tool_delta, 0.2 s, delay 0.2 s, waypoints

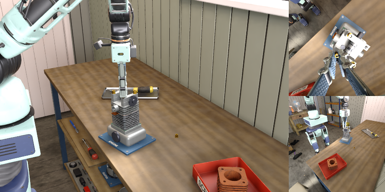R -87 453 1057, -1 100 1, -3 -1 100, 9. Base. Camera 680, -1 41 91, 100 3 0

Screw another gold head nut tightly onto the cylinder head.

R499500500499500556491 B500500500
